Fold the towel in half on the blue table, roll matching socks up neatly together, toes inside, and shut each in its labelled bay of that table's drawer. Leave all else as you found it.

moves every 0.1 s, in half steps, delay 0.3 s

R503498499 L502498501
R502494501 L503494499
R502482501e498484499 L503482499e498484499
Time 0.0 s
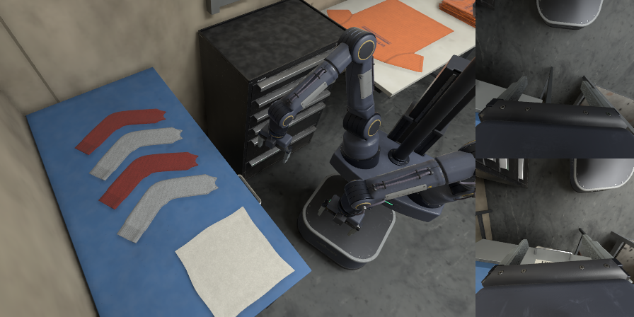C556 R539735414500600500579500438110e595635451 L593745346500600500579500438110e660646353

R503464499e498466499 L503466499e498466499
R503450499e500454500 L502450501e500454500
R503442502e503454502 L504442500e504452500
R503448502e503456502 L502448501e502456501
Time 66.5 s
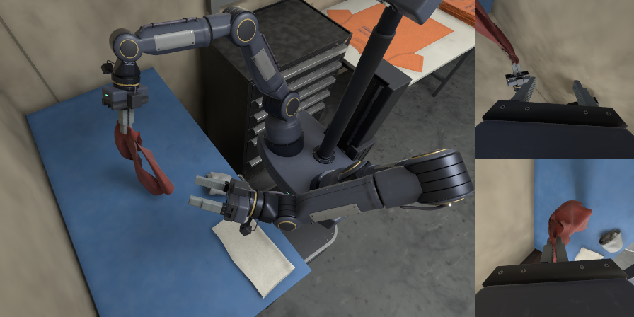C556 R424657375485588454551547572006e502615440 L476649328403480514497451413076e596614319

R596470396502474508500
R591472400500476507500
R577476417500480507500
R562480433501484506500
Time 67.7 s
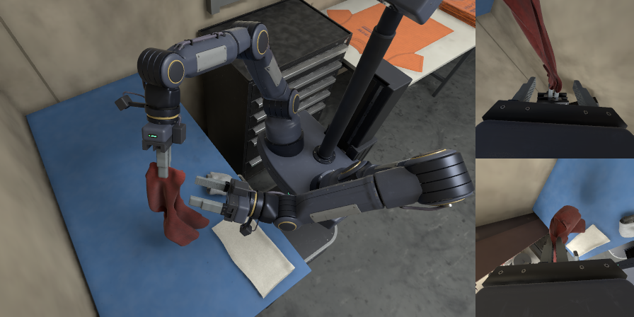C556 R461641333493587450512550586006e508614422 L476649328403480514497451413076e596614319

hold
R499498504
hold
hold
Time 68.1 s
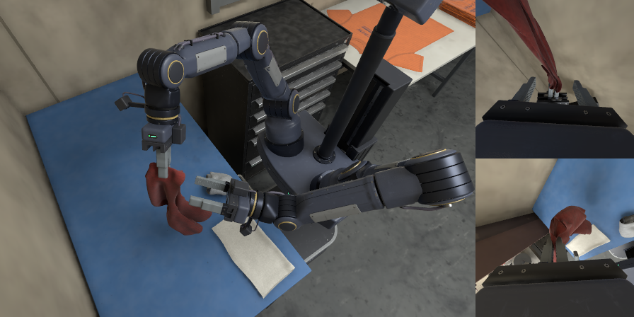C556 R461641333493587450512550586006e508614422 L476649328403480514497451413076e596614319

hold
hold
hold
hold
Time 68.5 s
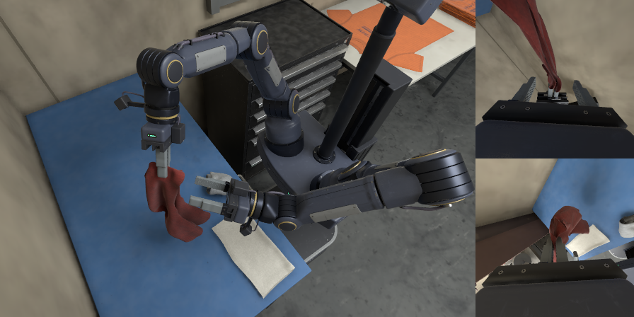C556 R460641333493587450512550586006e508614422 L476649328403480514497451413076e596614319

hold
hold
hold
hold
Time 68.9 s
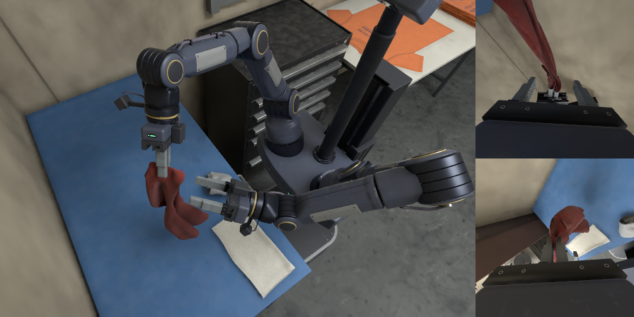C556 R460641333493587450512550586006e508614422 L476649328403480514497451413076e596614319

hold
hold
hold
hold
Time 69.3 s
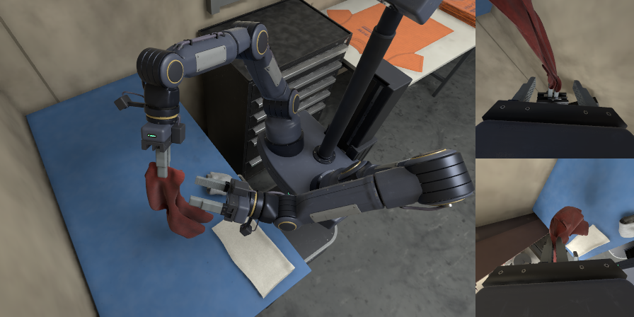C556 R460641333493587450512550586006e508614422 L476649328403480514497451413076e596614319

hold
hold
hold
hold
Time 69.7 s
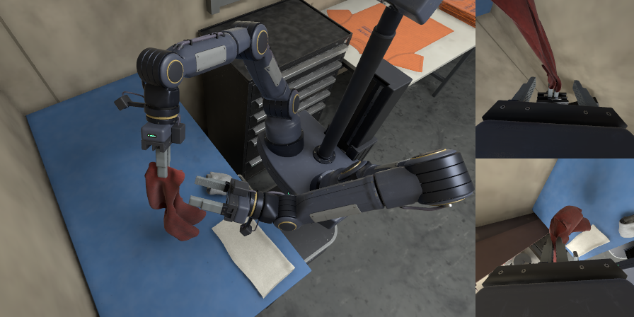C556 R460641333493587450512550586006e508614422 L476649328403480514497451413076e596614319

hold
hold
hold
hold
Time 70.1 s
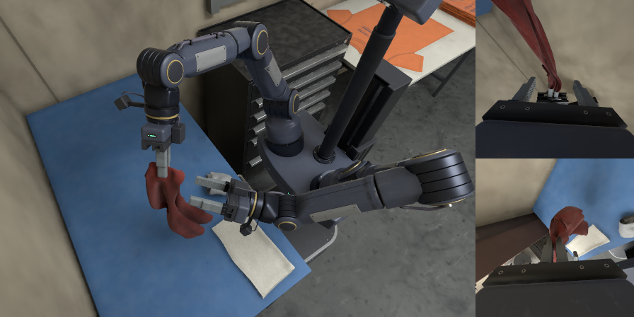C556 R460641333493587450512550586006e508614422 L476649328403480514497451413076e596614319

L493496503500500500493
L482494505500500500486
L463490509
L447488510500500500484
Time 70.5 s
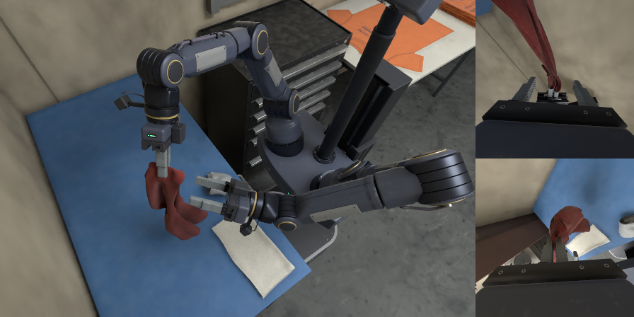C556 R460641333493587450512550586006e508614422 L476649328403480514497451413076e596614319

L440486510
L443486510
L457488507
L474492507500500500460
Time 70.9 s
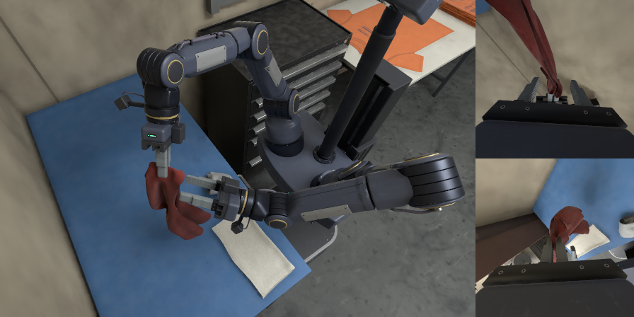C556 R460641333493587450512550586006e508614422 L469647329403480515497451413060e591615317

L488494504500500500460
L496496502500500500460
L499498502500500500468
hold
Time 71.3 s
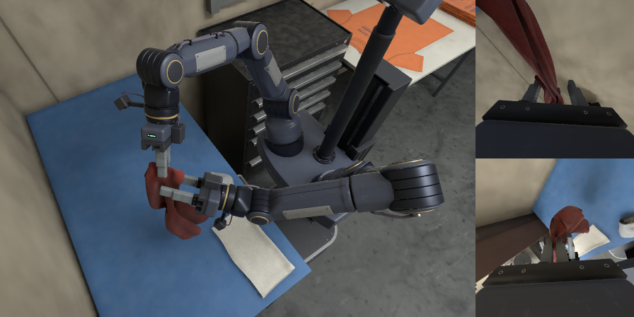C556 R460641333493587450512550586006e508614422 L459645331403480515497451413046e583617316

L499498502
hold
L499498504
hold
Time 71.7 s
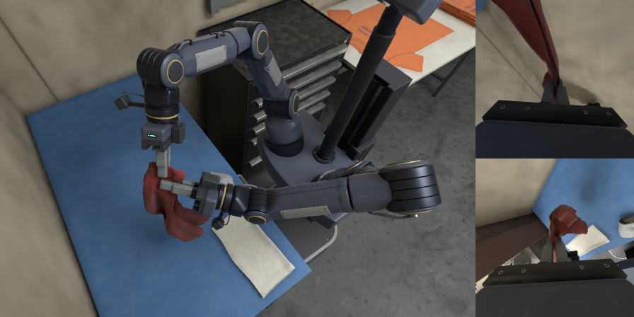C556 R460641333493587451512550586006e508614422 L458645331403480515497451413006e583617316

hold
hold
hold
hold
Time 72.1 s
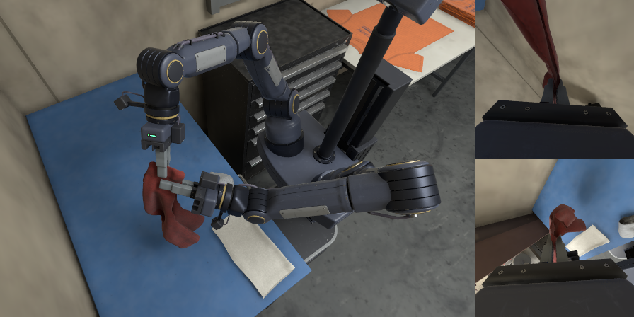C556 R460641333493587451512550586006e508614422 L458645331403480515497451413006e582617316

hold
hold
R504498501500500500521
R503498502
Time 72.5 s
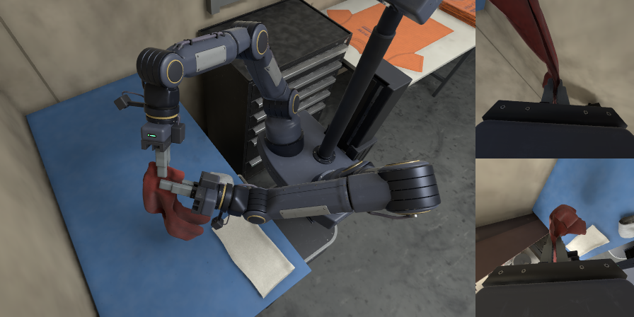C556 R460641333493587451512550586006e508614422 L458645331403480515497451413006e582617316

R503496502
R505496503
R505496503
R502494504500500500508
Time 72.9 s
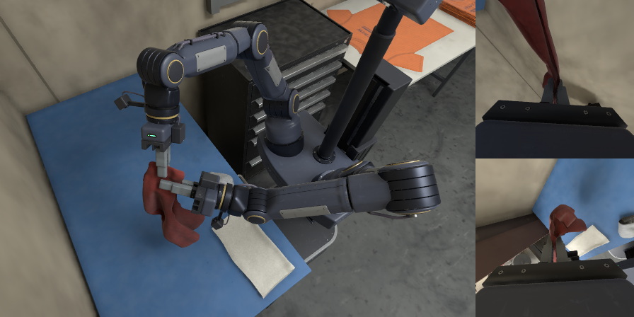C556 R460641333493587451512550586006e508614422 L458645331403480515497451413006e582617316

R502482511
R502470523 L503498499499498502500
R498456547 L506496502489498502500
R492454569 L509492504471498504500
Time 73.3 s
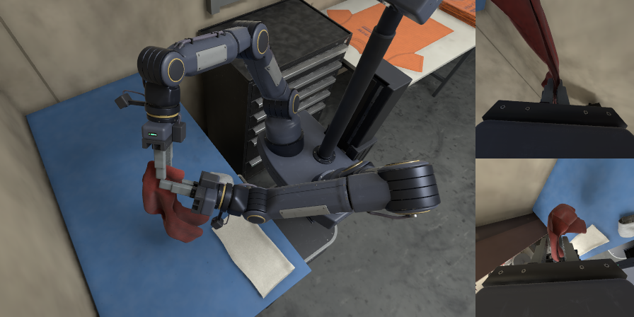C556 R461640333493587451512550586030e508614423 L458645331403480515497451413006e582617316

R481472593 L515486503446498509500
R469496607 L521480502423498514500
R463522612501504498500 L525476502406496518500
R465540606504508498500 L527474503395494523500
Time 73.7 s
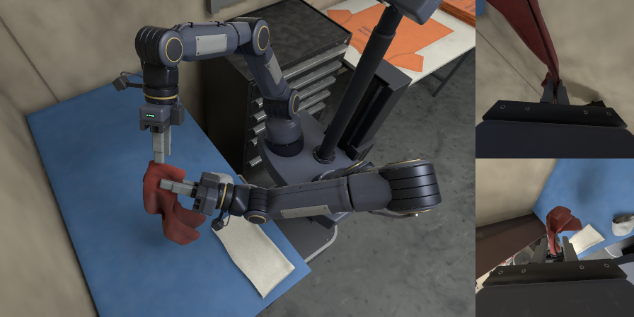C556 R459632344493587451512550586030e509612430 L459644331403480516499439420006e584616317

R473568590507518497500 L527474503391494526500
R481590574509528497503 L524470504392494528500
R489606563512534496500 L521468505393494530500
R490614558513538495500 L518468505394494532500
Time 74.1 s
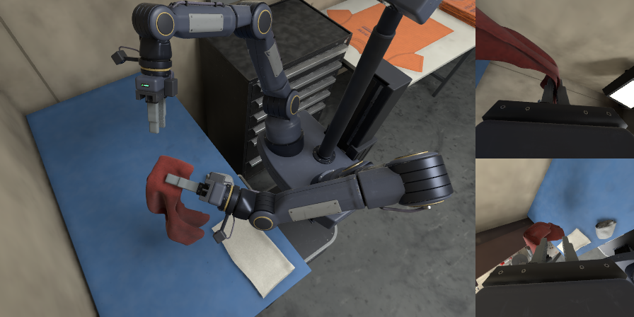C556 R452637366492587452516549586030e513610445 L464640331406481527513404476006e589614320

R491622557514540493500 L517466504391494533500
R493618558513540495500 L513466506394494532500
R493620558513540495500 L511466505393494534500
R494616556513540495500 L509470504394496532500
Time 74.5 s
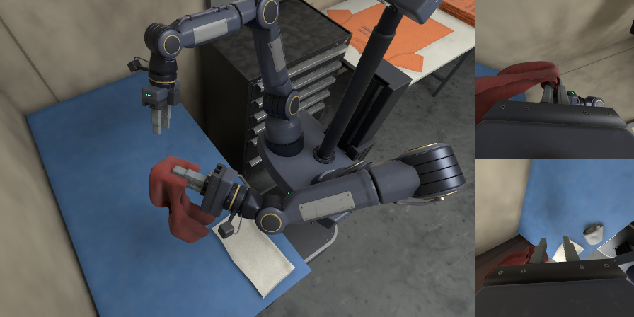C556 R449657377485591461536542583033e517610452 L467634332408484535530414541005e593612322

R493612553513538495500 L507472504394496532500
R495602550512534496500e490502476 L507474504391496533500
R498578539509526497500 L508478506391498530500
R500550524507518497500 L509480504392500528500
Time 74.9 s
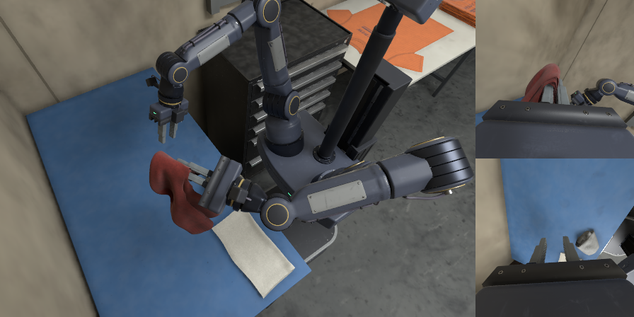C556 R447685390480595476563531571033e517610452 L469627333409493541542483589005e597611325

R500524514 L509482501390502527500
L507488504393504527500
L508490503391506526500
L507492504393508522500
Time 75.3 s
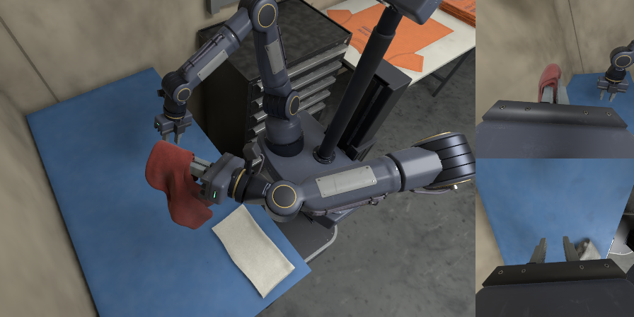C556 R446699396479597485574526562033e515610449 L470623333409504541537551578005e600610327

L506494502391510523500
L506496502391514523500
L507498500392516521500
L507498500390516520500
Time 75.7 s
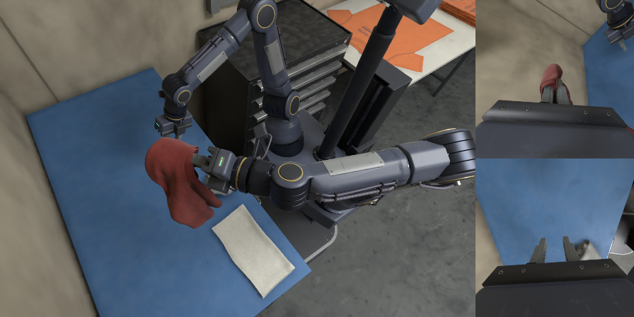C556 R446700397479597486575525561033e515610449 L471621334408519535523597508005e602610329

L507500500391516518500
L507500500390518517500
L508500498391518516500
L507500497390518513500
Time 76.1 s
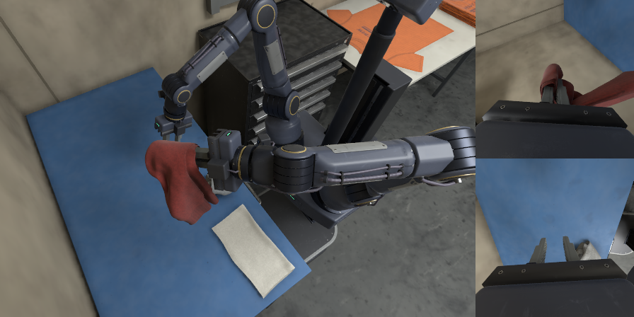C556 R446700397479597486575525561033e515610449 L472621334408528528508582443005e603609330

L508500496388516512500
L508502496391514508500
L507508493392514507500
L504514493391512504500
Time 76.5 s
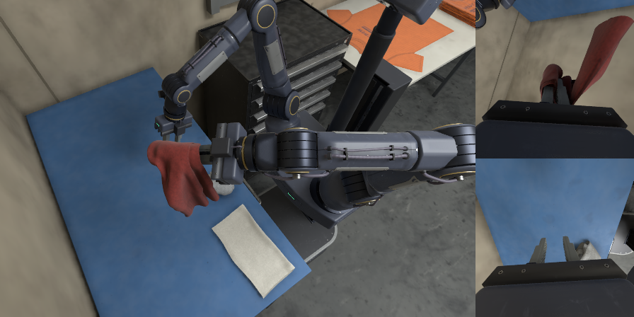C556 R446700397479597486575525561033e515610449 L473621333407534514491518402005e605609331

L503522492392508500500
L501526496396506497500e497494519
L499534494400504495500e490492522
L499536497406502492500
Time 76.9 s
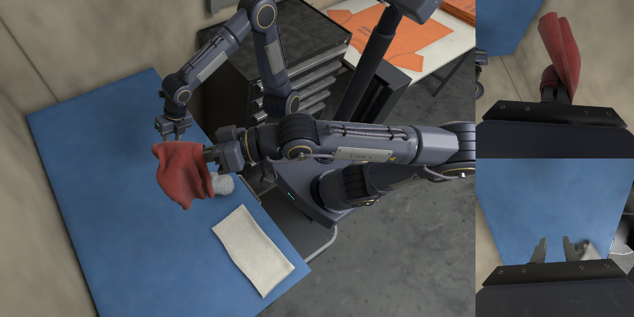C556 R446700397479597486575525561033e515610449 L474623332406534497482444419005e607609332

L499532497422498494500
L498518499450498495500
L500508500473500497500
L503502499489500498500
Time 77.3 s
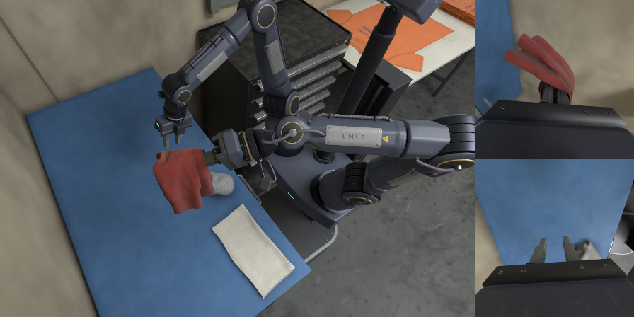C556 R446700397479597485575526561033e515610449 L473631331407527476477405481006e605608336

L503500499
hold
hold
hold
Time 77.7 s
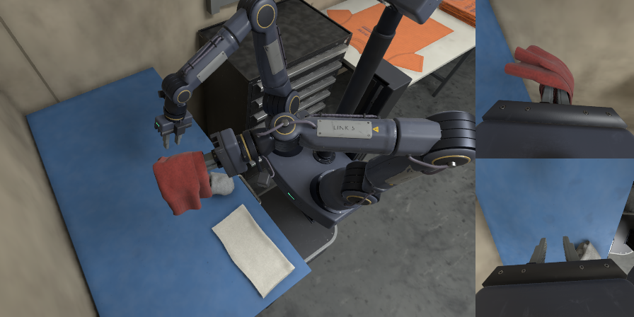C556 R446700397479597486575525561033e515610449 L473633331408525471475403497006e604607337

hold
R503498499
hold
hold
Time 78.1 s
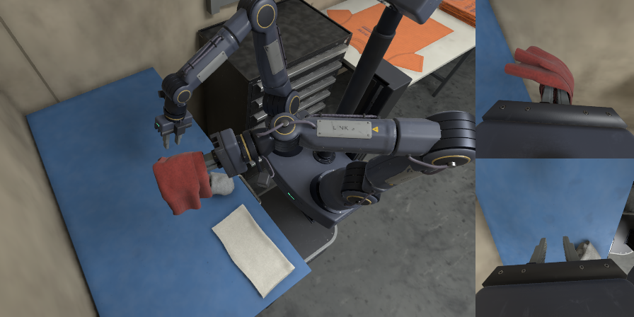C556 R446700397479597485575525561033e515610449 L473633330408525471475403498006e604607337

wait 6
B498501500
B491504500
B481509501
B469514501
B459519501
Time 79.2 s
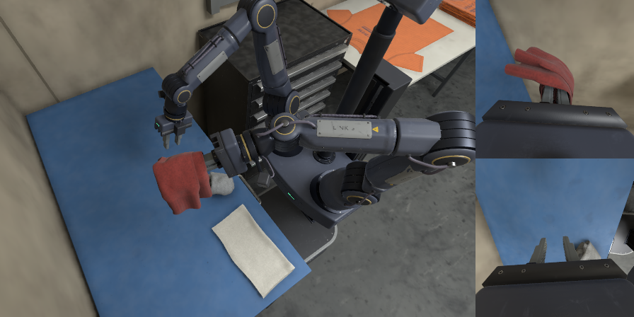C556 R446700397479597486575525561033e515610449 L473633330408525471475403497006e604607337

B451523502
B444526502
B440528502
B436529502
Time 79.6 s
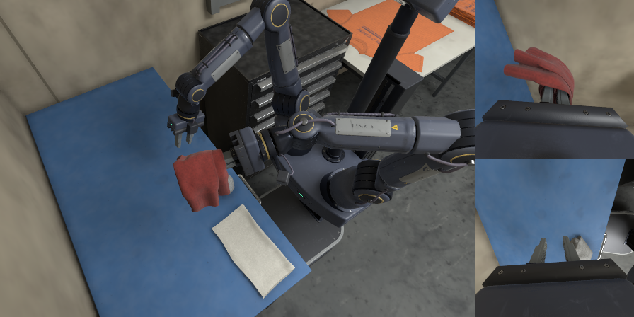C556 R461700399479597485575525562033e533610452 L488633333408525471475403497006e623607339

B436529503
B440528502
B445526502
B449524502
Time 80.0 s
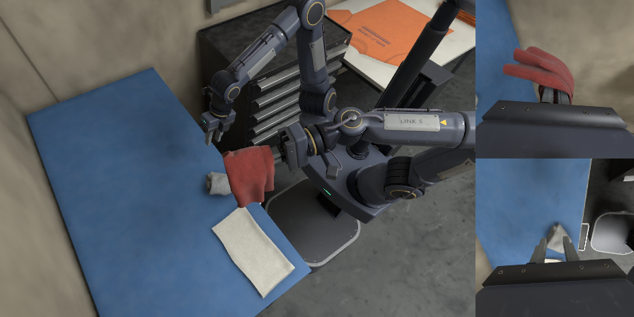C556 R485700402479597485574525562033e553610455 L512633336408525470475403497006e643607343

B458519502
B467515501
L499500502 B479510500
B489505500
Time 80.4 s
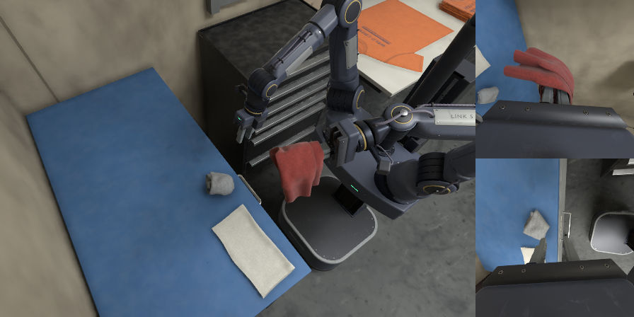C556 R511699405479597485574526562033e578610458 L538633339408525470475403497006e669607347

R498502499
hold
hold
hold
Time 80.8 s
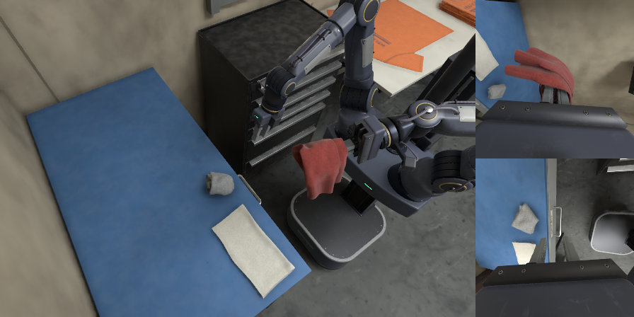C556 R522699407479597485574526563033e589610460 L550633341408525469475403497006e680607349

hold
hold
hold
hold
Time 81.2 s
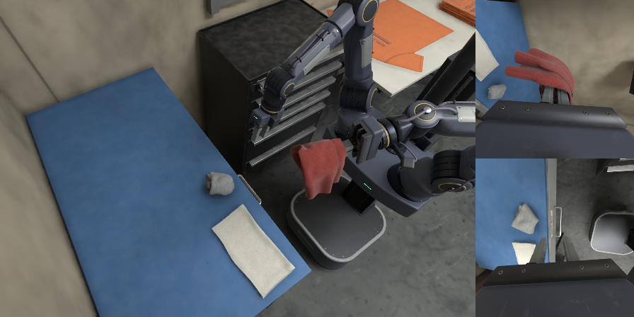C556 R521700407479597485574525563033e589610460 L549633341408525469475403497006e680607349

hold
hold
hold
hold
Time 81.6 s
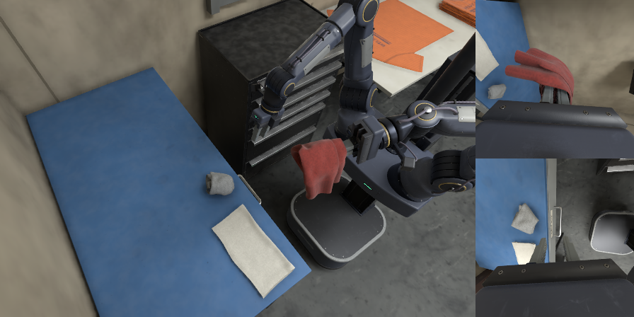C556 R521700407479597485574525563033e589610460 L549633341408525469475403497006e680607349

hold
hold
hold
hold
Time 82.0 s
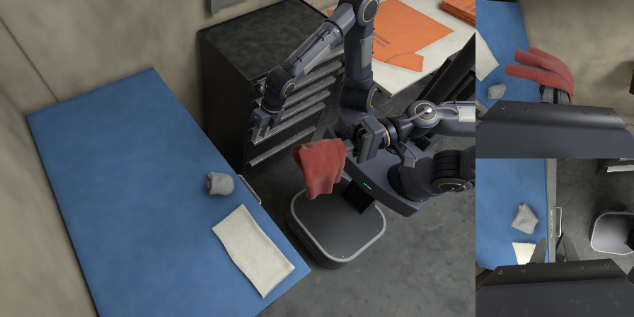C556 R521700407479597485574525563033e589610460 L549633341408525469475403497006e680607349

hold
R500516503496500502500
R499540504492500504500
R495574507484500509500
